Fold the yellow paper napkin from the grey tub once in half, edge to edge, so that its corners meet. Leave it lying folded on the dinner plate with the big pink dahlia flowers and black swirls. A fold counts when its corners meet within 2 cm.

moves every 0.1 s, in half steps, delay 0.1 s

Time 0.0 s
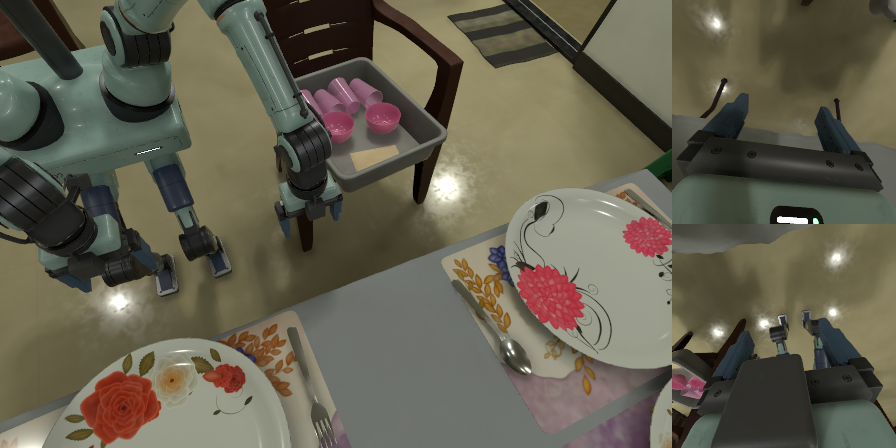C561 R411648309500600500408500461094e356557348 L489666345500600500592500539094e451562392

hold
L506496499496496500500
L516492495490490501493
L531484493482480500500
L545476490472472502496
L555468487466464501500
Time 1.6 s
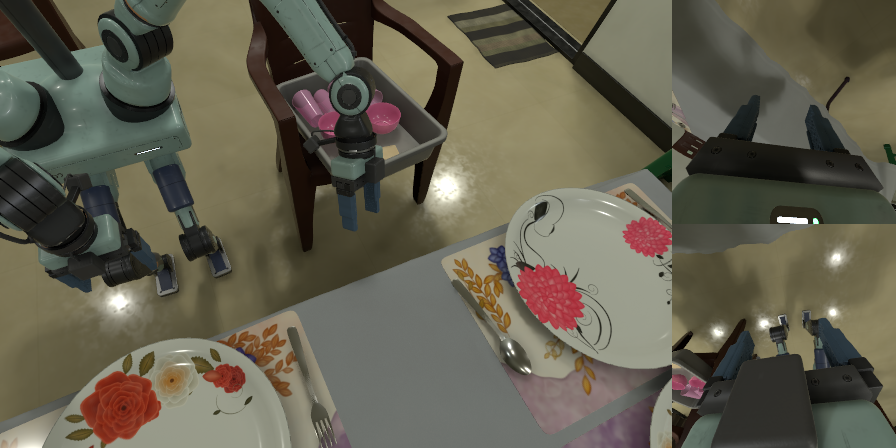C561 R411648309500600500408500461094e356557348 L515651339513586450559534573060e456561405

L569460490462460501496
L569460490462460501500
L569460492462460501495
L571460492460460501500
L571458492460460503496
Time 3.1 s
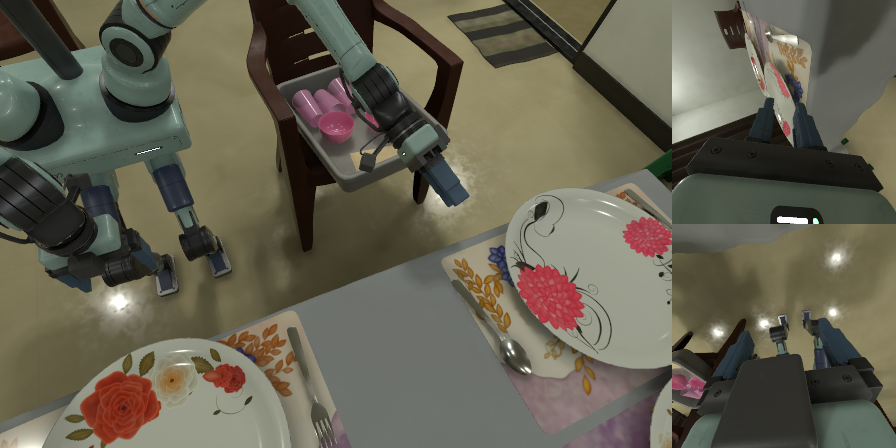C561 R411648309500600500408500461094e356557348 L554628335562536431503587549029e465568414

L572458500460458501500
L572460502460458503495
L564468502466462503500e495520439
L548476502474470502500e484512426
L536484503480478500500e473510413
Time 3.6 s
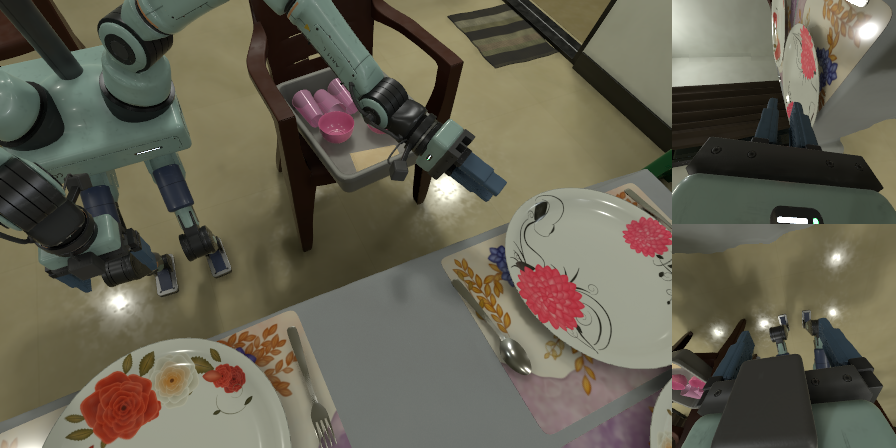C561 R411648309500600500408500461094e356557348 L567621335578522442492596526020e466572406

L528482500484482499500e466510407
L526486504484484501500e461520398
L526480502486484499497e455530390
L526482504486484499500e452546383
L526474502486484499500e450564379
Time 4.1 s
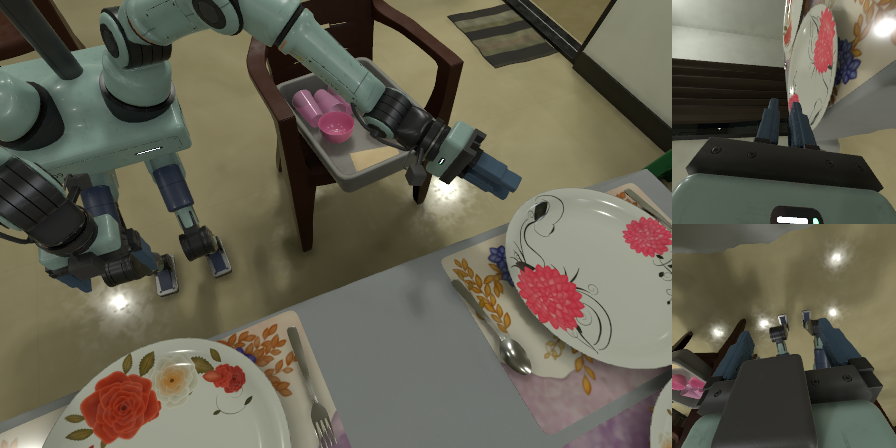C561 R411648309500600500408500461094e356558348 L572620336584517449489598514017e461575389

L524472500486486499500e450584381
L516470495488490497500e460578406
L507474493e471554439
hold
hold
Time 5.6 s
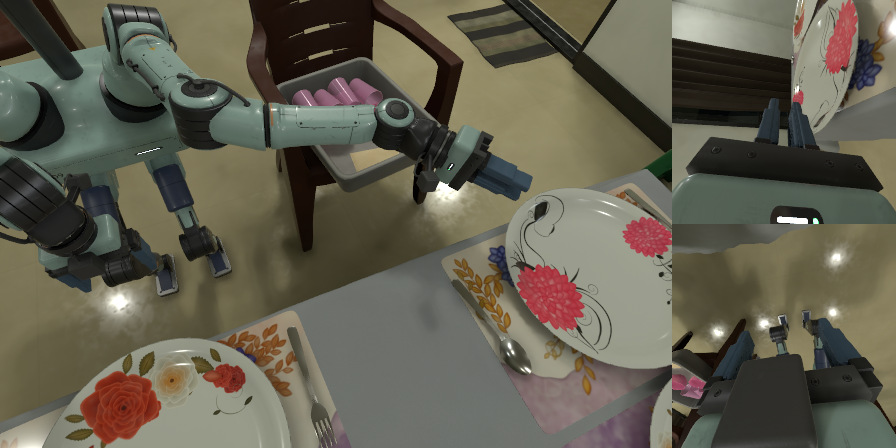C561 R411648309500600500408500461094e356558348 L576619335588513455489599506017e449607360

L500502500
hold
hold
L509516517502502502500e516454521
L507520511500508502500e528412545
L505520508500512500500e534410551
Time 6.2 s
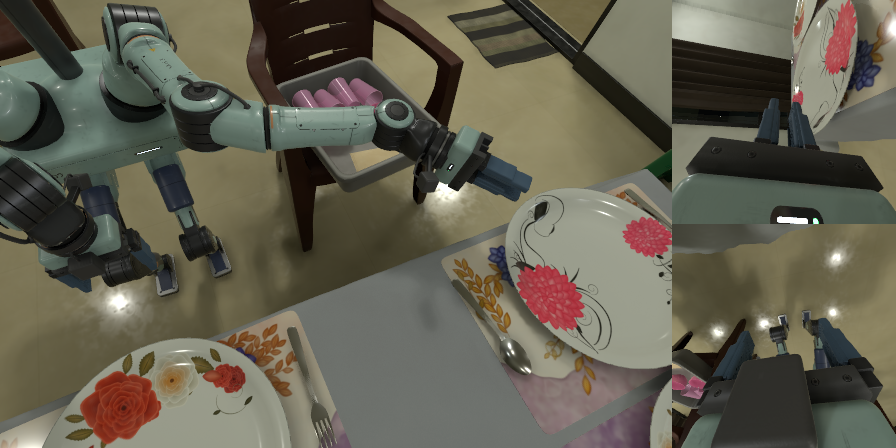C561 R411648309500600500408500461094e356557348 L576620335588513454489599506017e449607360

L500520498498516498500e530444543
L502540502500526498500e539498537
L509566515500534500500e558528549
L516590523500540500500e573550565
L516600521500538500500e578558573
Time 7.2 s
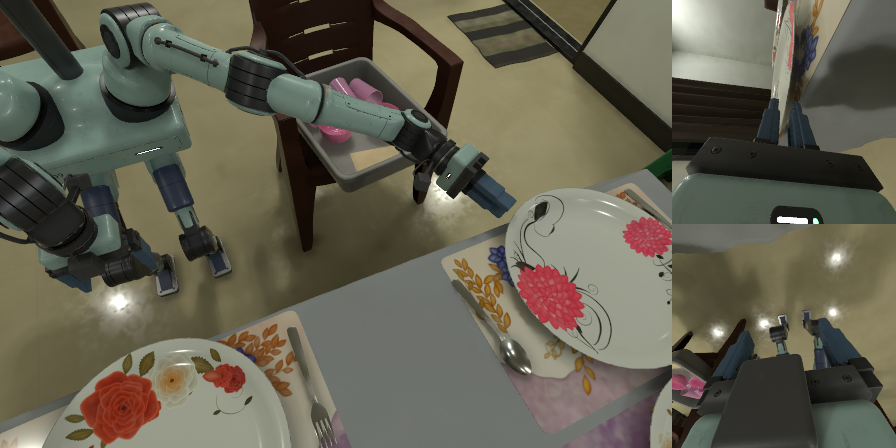C561 R411648309500600500408500461094e356558348 L580642339571512431491599509017e468608380

hold
L500502500
hold
L502500500
L505500494
L511500489
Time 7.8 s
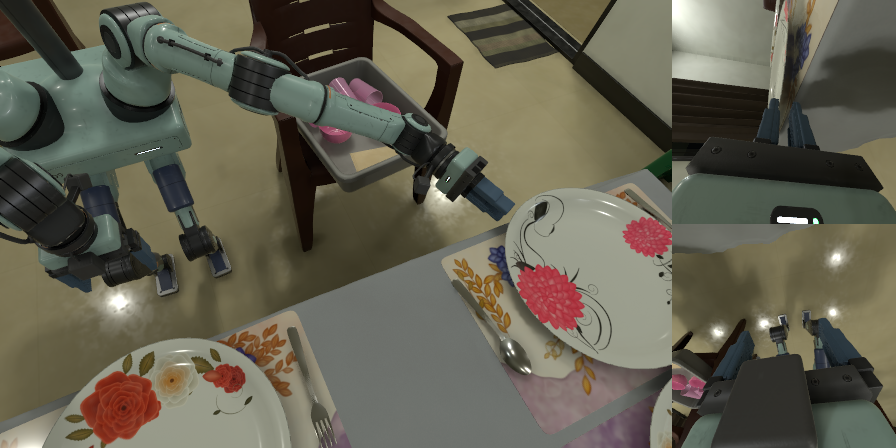C561 R411648309500600500408500461094e356558348 L580643339571512431491599509017e469608381

L515502483e517516517
L522502480e520522526
L522500478e522524528
L522500480e520528528
L517500483e516524525
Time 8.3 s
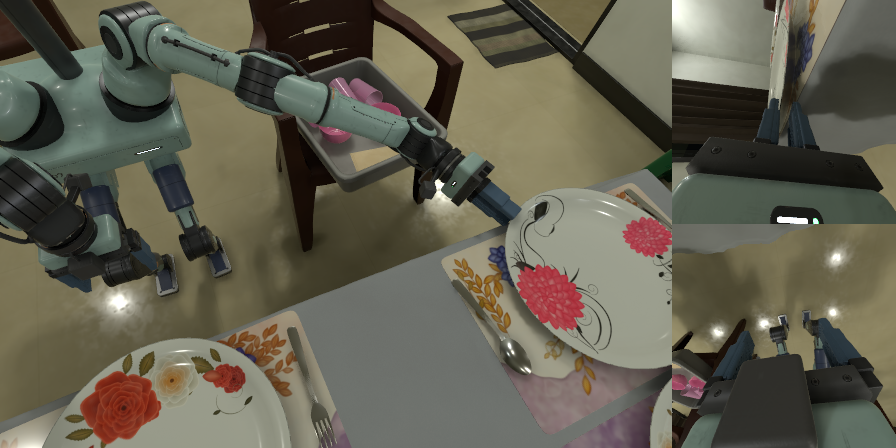C561 R411648309500600500408500461094e356557348 L583644336571512431491599509017e471611384

L513500487e516520521
hold
hold
L502500498
hold
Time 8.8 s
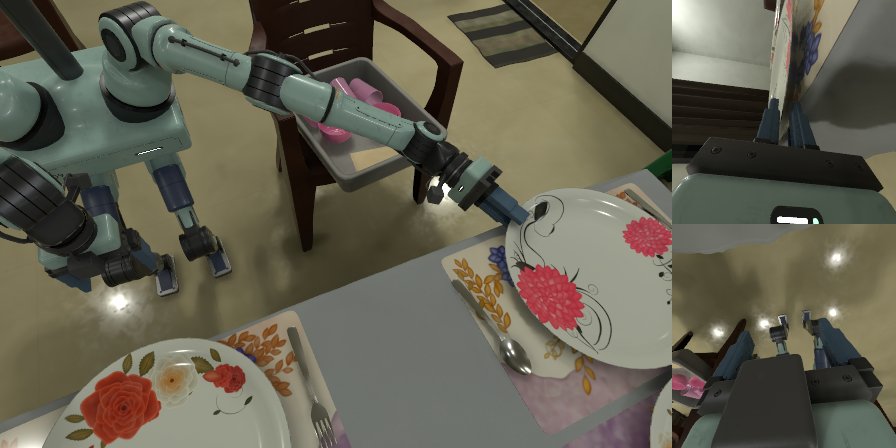C561 R411648309500600500408500461094e356558348 L585643333571512431491599509017e473615387

hold
L500500500500500500497
L500500500500500500497
L500500500500500500497
hold
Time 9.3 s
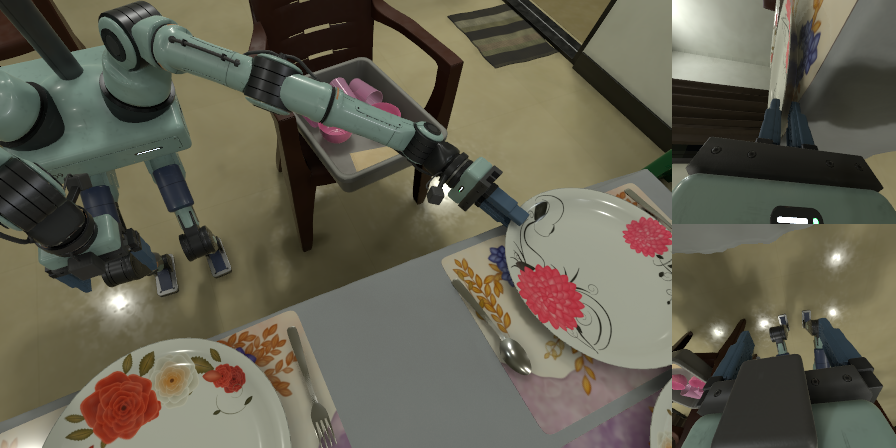C561 R411648309500600500408500461094e356558348 L585643333571512431491599509011e473615388

L500502500500500500497
hold
hold
hold
L496500504
L487500507
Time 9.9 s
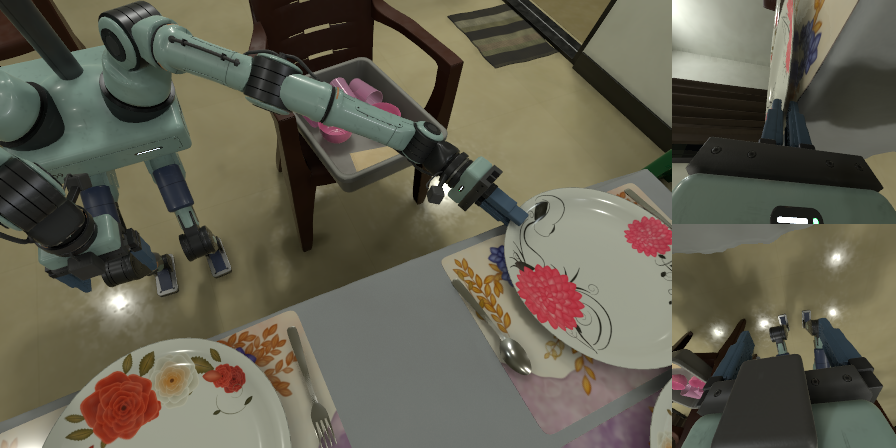C561 R411648309500600500408500461094e356558348 L585644334571512431491599508010e473615388

L473500516e487448483
L458500522
L441500531
L429500536
L420500539
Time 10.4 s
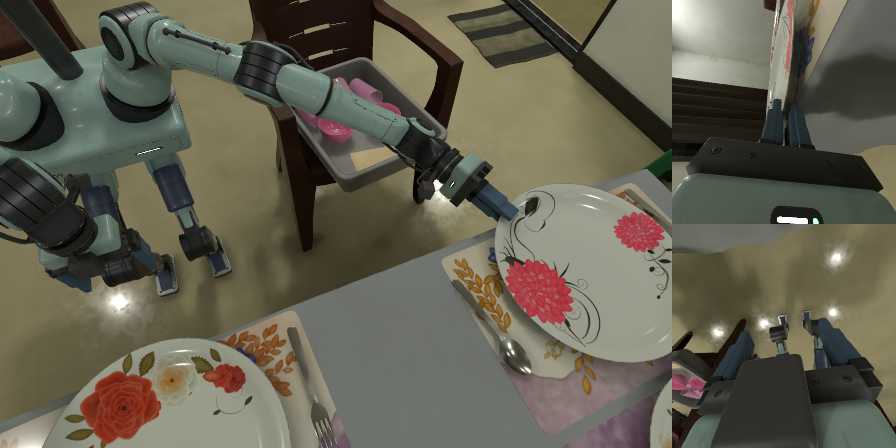C561 R411648309500600500408500461094e356558348 L581644336571512431491599508010e471606384

L420502543
L422500541
L430500538
L441500531
L456500524
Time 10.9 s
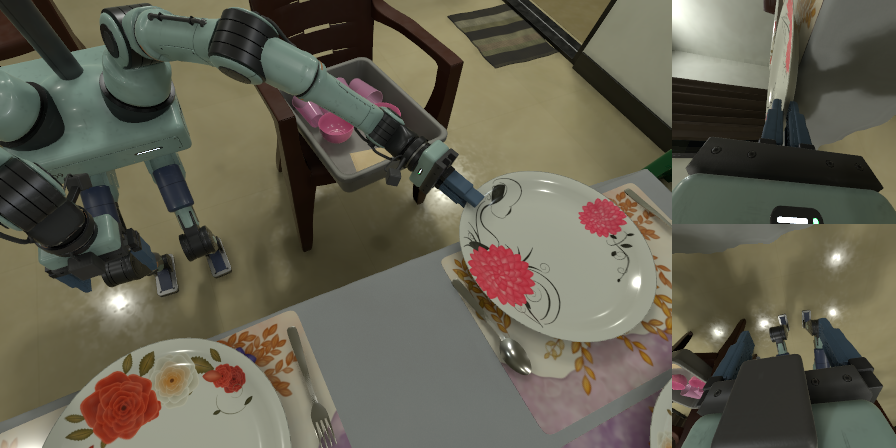C561 R411648309500600500408500461094e356558348 L566644344571512431491599508010e465591381

L473500516
hold
hold
hold
hold
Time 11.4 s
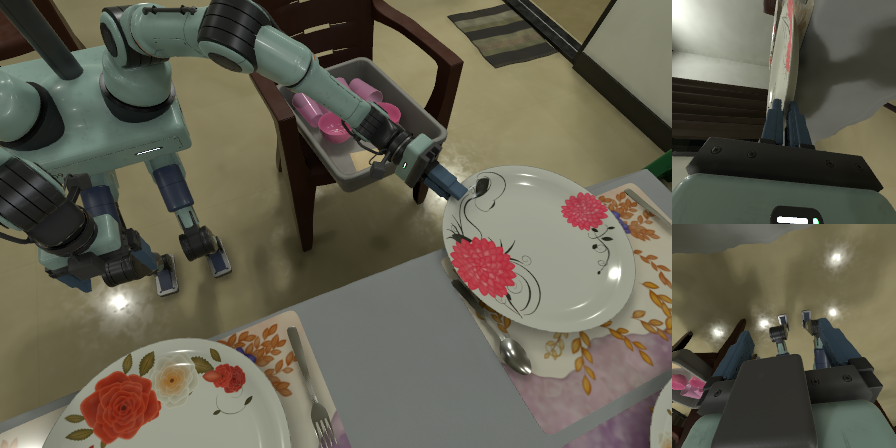C561 R411648309500600500408500461094e356558348 L560644347571512431491599508010e463587381

L500500500500500498510
hold
hold
L500500500
L500500500500500500506
L498500504
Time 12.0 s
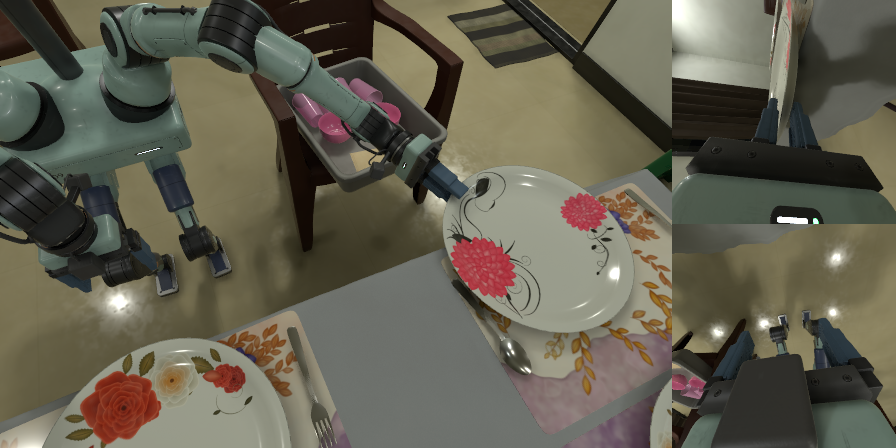C561 R411648309500600500408500461094e356558348 L560644347571512431491599508020e463587381

L493500507500500500506
L485498515
L476494524500500500528
L461488539502500504500
L449480554503496508517
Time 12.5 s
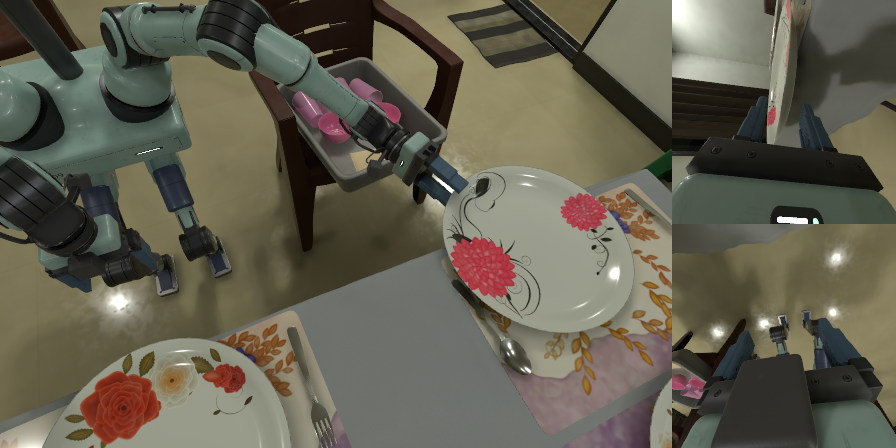C561 R411648309500600500408500461094e356558348 L559644348571512431491599508060e462586382

L445466557507492515500e464416523
L447450554508488519508
L456434546512486525500
L464424539514484529509
L469416535513482531500
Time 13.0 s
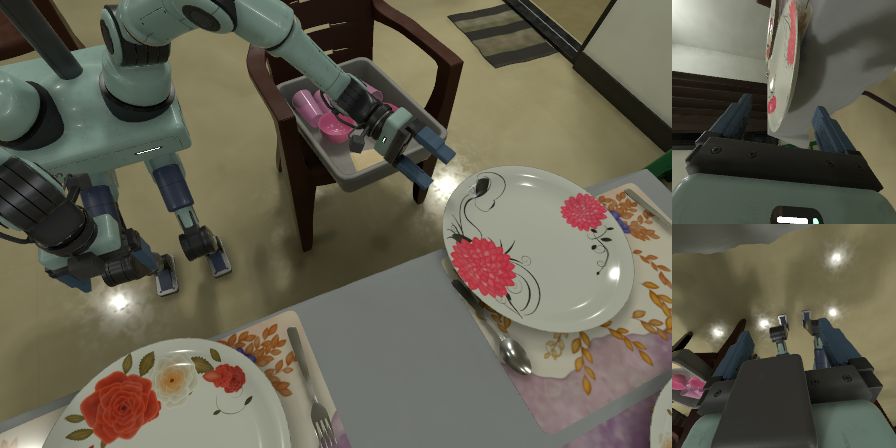C561 R411648309500600500408500461094e356557348 L549637358573521435483598512085e456570386

L473418532514482529500
L480438526510486523500
hold
hold
L498496502502498502500
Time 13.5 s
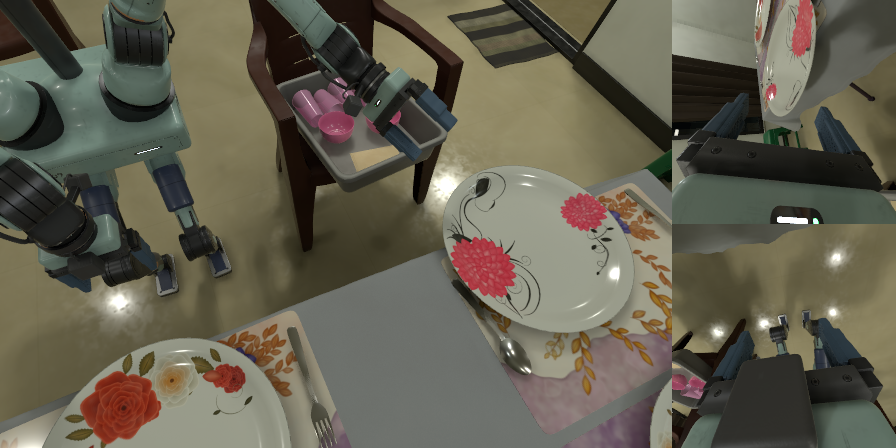C561 R411648310500600500408500461094e356557348 L545623363574538445465592516094e445552402

hold
hold
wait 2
L500502500
L500506502498498504500
L497516506497498508500
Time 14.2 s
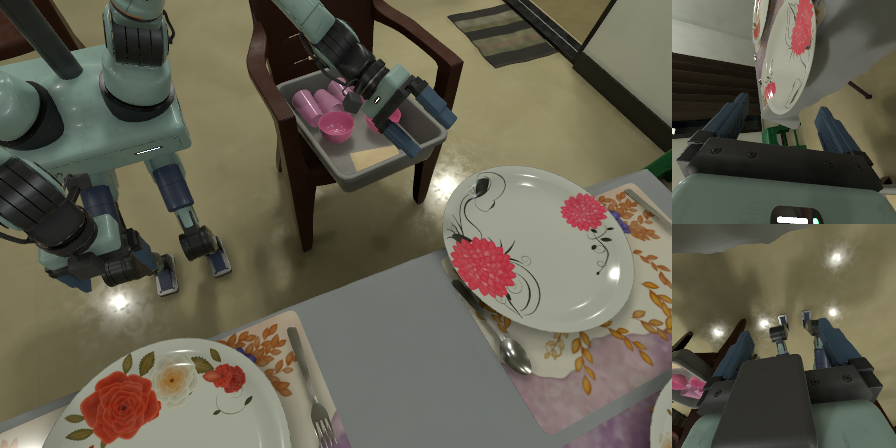C561 R411648309500600500408500461094e356557348 L544623363574539446464592516094e444551403

L495524510495496516500
L493536513494492522500
L490544517492490527500e509506507
L488554521491486531500e511508509
L485562529489482535500e515508513
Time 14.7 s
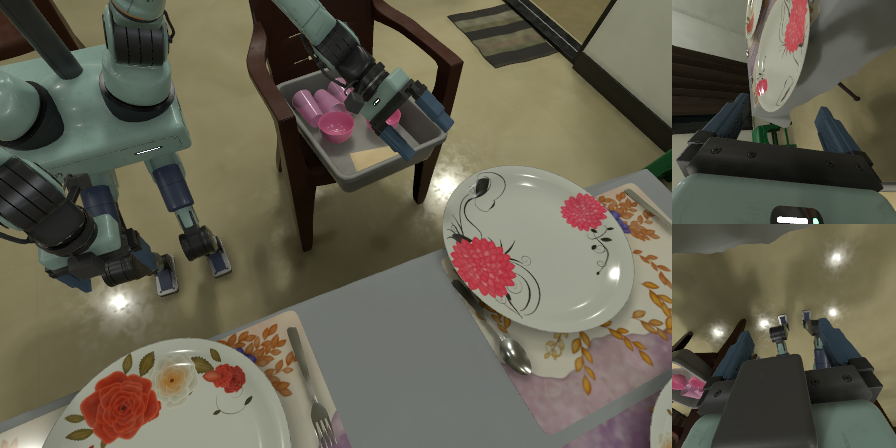C561 R411648309500600500408500461094e356557348 L543628365572545447453588512094e446553404

L483568535486478541500e517508514
L480572540486474545500e519508514
L478578546486470547500e519510514
L475580552486466549500e521510516
L473582560486460551500e521512518
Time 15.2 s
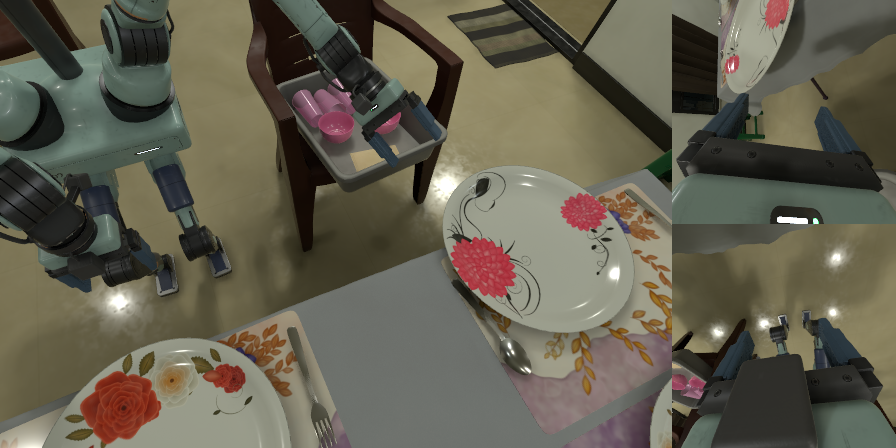C561 R411648309500600500408500461094e356557348 L540640371566558452433575498094e448554405

L472580566484456551500e520510522
L472578572484450551500e522510524
L471574576486446549500e522510528
L471570580486442547500e520510530
L473564584486438543500e517510532
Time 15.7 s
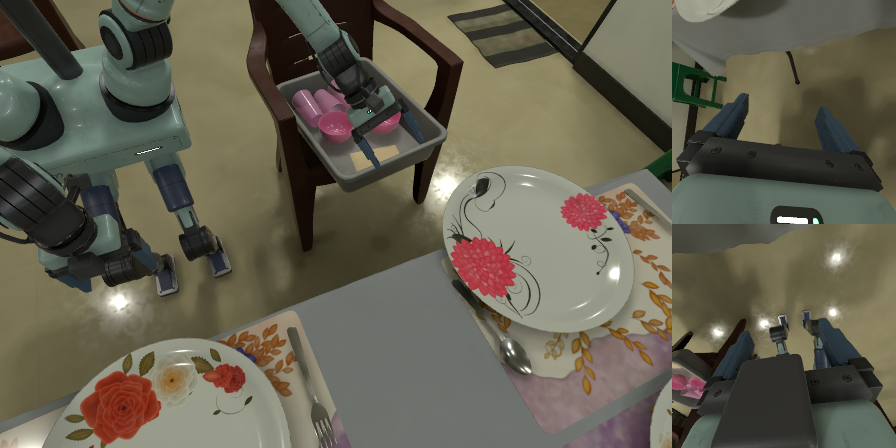C561 R411648309500600500408500461094e356557348 L535655383557573462418548470094e452556409

L474556586487434539500e517508534
L478548588487432533500e515506535
L482540587487430529500e513504537
L486534587486428523500e511504539
L489526585486428519500e509504539
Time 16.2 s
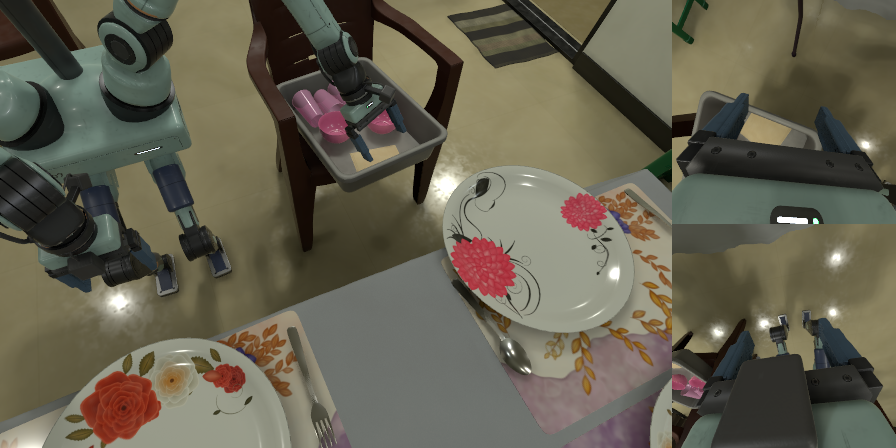C561 R411648309500600500408500461094e356557348 L531665399549584477428524435094e455557416

L493518584485430513500e505502541
L497510580485432509500e503500538
L501504576486434503500e501500538
L506498571484436499500e499498536
L508492567484440495500e497498536
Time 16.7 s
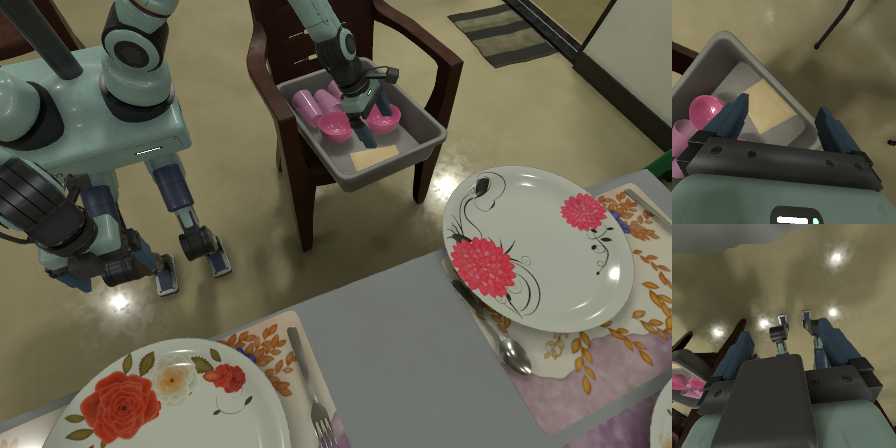C561 R411648309500600500408500461094e356557348 L529669414548587491462512408094e456558423

L511486561485444493500e495496534
L513482555485448491500e493494530
L514480549483452488500e494494528
L514480545485456489500e492496525
L515480539485462487500e492496523
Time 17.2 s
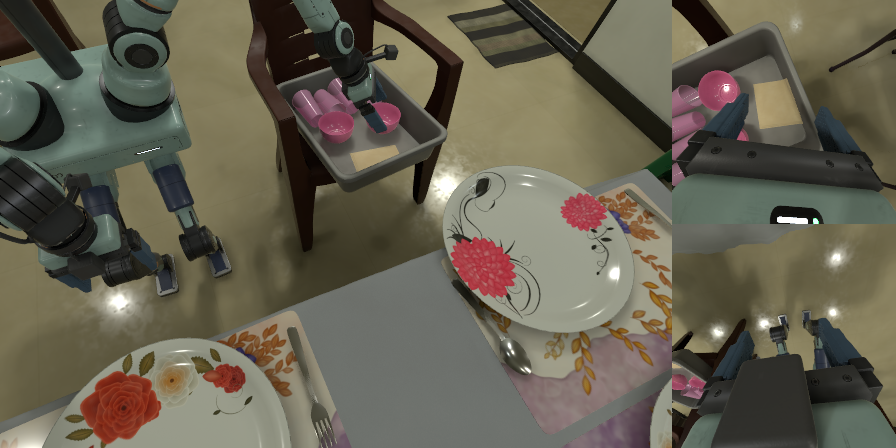C561 R411648309500600500408500461094e356557348 L531667426553585501498503400094e455557429

L513480533487466487500
L512480527487472489500
L510482521489478489500
L509486517491482491500
L507490513495488494500
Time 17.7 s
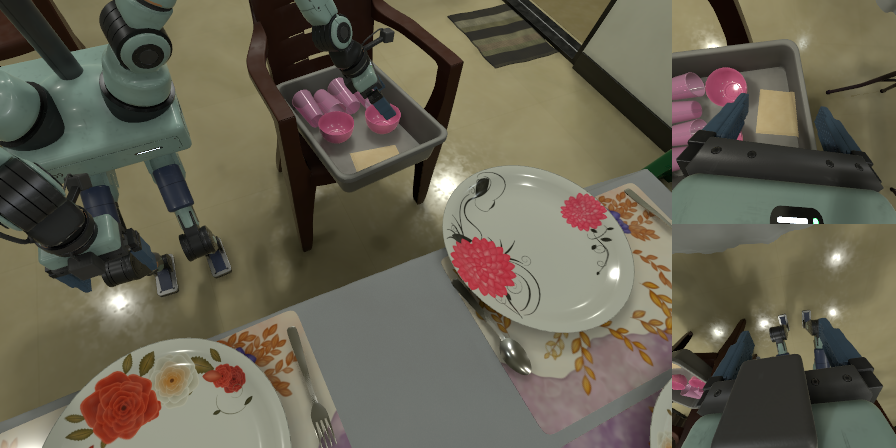C561 R411648309500600500408500461094e356558348 L534663432559581506519494402094e454556433

L505494508496492496500
hold
hold
hold
hold
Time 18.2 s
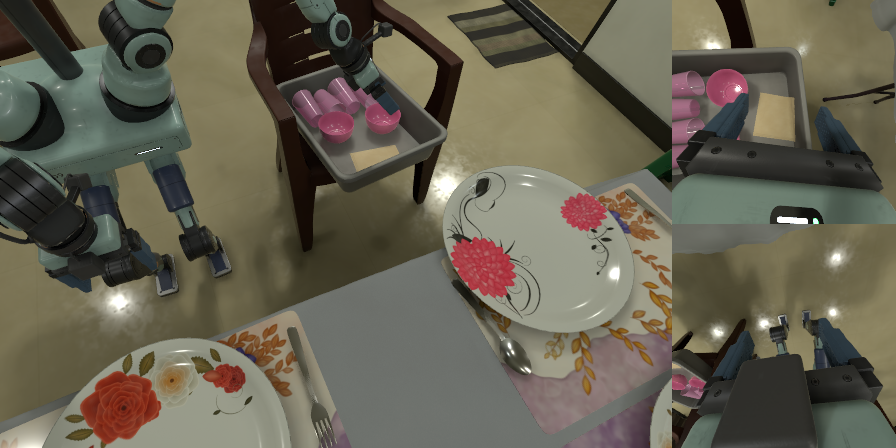C561 R411648309500600500408500461094e356558348 L535662434561579507524490404094e453556434

L506522503500498496489
L512548503503498492469
L522584506503498484500
L530610507506498478481
L534626507506498474500e581636585
L536634505506498472480e580654573
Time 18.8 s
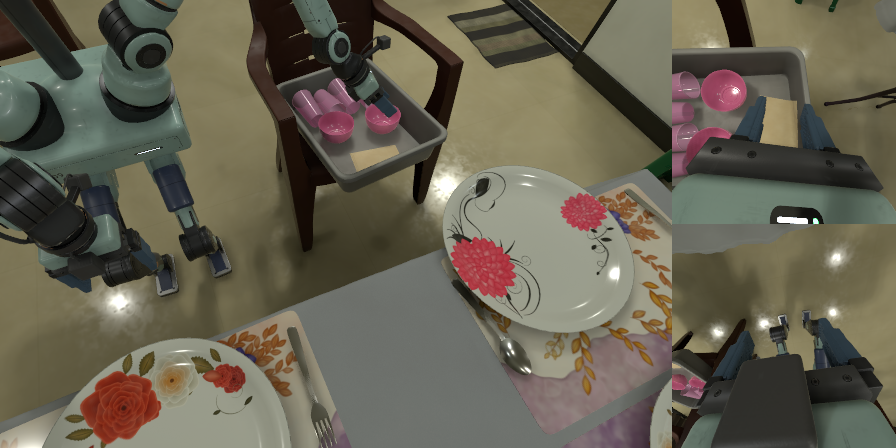C561 R411648309500600500408500461094e356558348 L537671435565575509525491404043e460564442

L534636505507498470500
L534640503507496470497
L532642501504498476500
L530640499503498484500
L524626498
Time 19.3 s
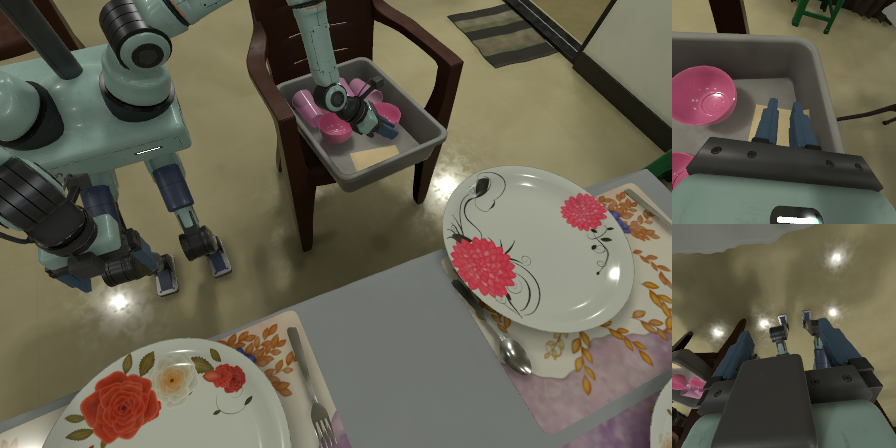C561 R411648309500600500408500461094e356557348 L544696436577562514525490404020e473594454

L518604498
L512570497
hold
L502516498
hold
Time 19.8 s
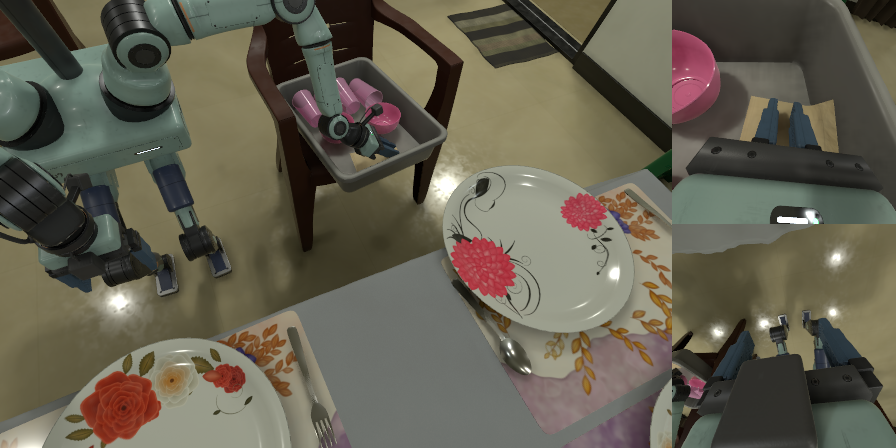C561 R411648309500600500408500461094e356557348 L547714435579559514525490404020e477614454

hold
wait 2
L500504500
L502508502
L502512502
L500514500
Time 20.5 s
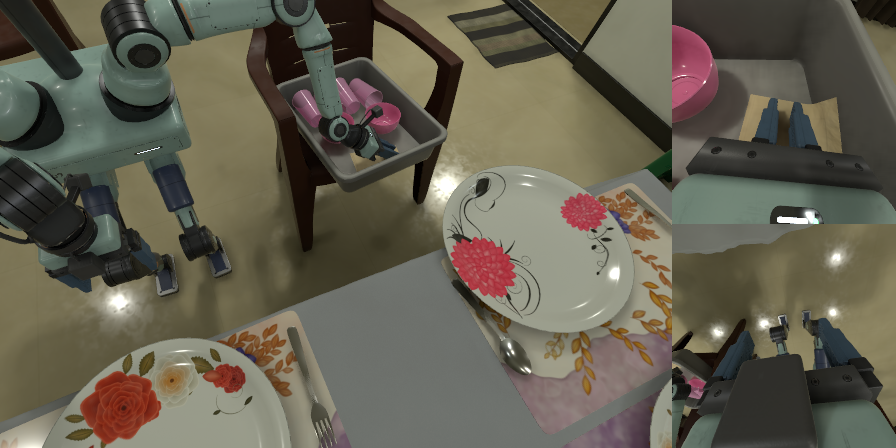C561 R411648309500600500408500461094e356557348 L548716435579559514525490404020e477615454

L500514498
L500514498
L502512498500502500500
L500500500500500500500
hold
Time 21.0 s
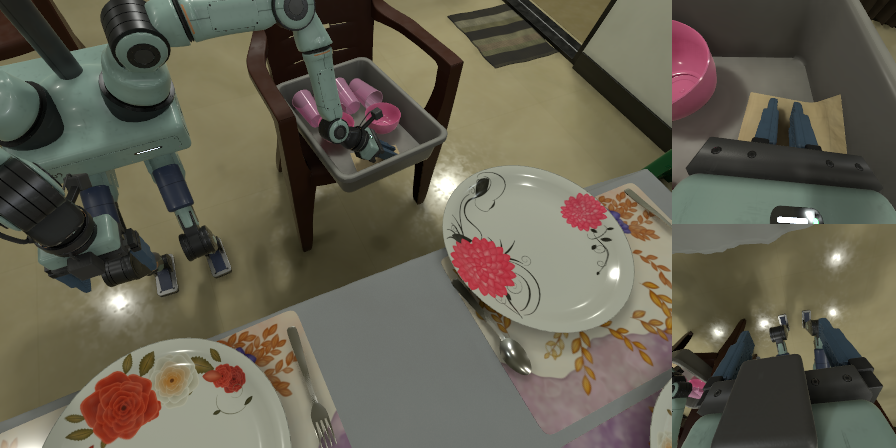C561 R411648309500600500408500461094e356557348 L548717435579559515525490404020e477617454

L498500500500500502500
hold
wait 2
L502502502
L502504504
L505506510
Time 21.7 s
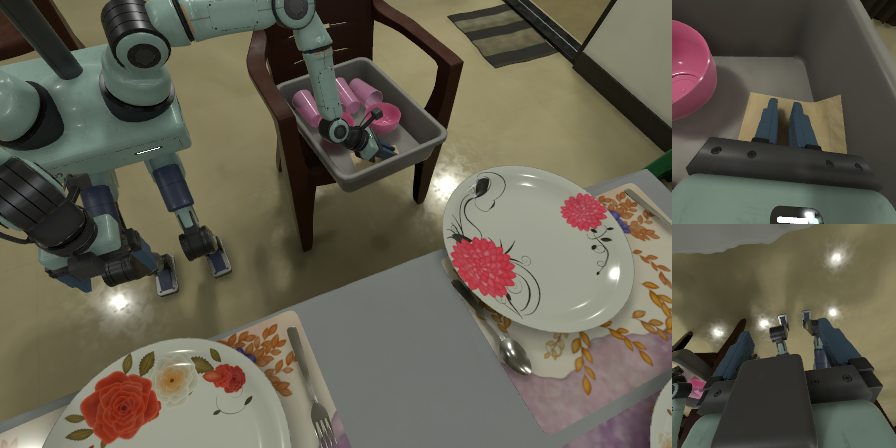C561 R411648309500600500408500461094e356557348 L548717435579560514525490404020e477617454

L506506521
L509508531
L513510539
L514510545
L514512547
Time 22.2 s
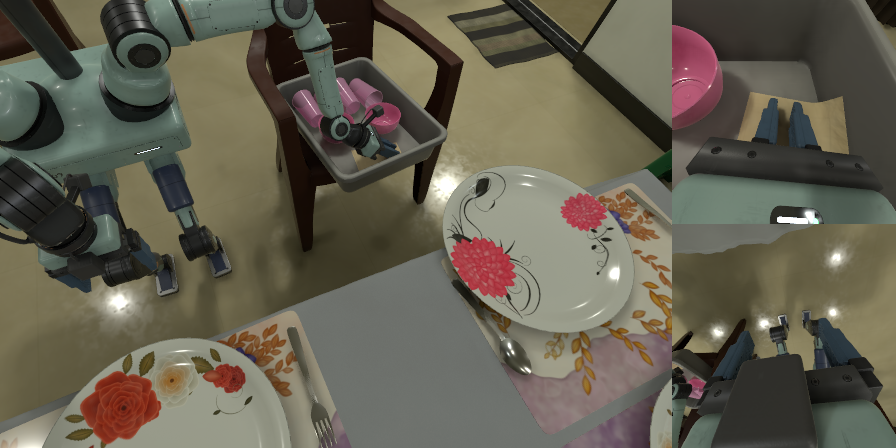C561 R411648309500600500408500461094e356557348 L549717439579559514525490404020e476617455

L514512547
L510512541
L507512533
hold
hold
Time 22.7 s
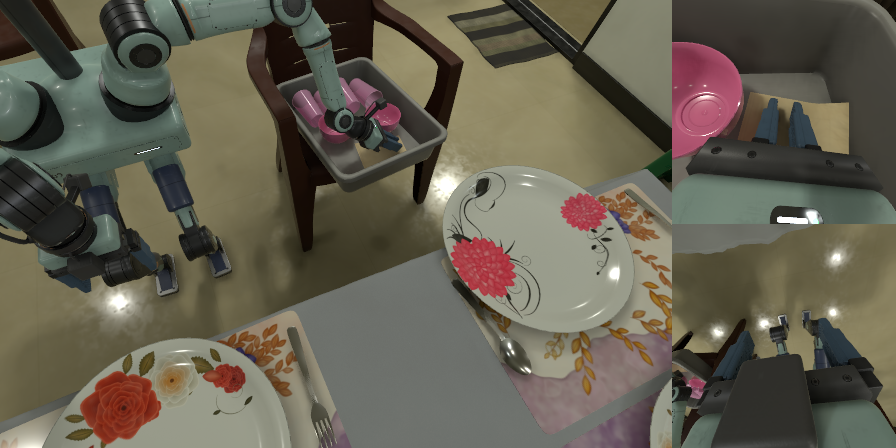C561 R411648309500600500408500461094e356557348 L552718446579559514525490404020e475618459

hold
hold
hold
L498496504e495498512
L496486502500500502513e492490517
L485482491e490484521
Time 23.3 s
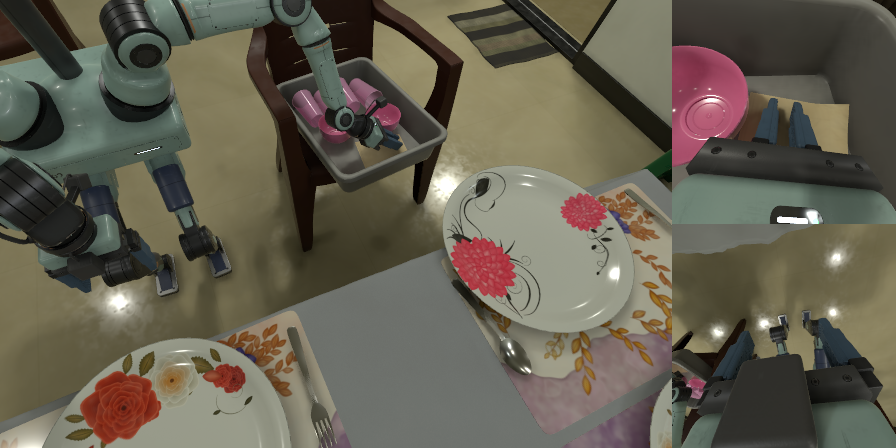C561 R411648309500600500408500461094e356557348 L552718448579559514525490404020e474618459

L474482474e497482510
L463490463500500502500
L461502459
L471506467
hold
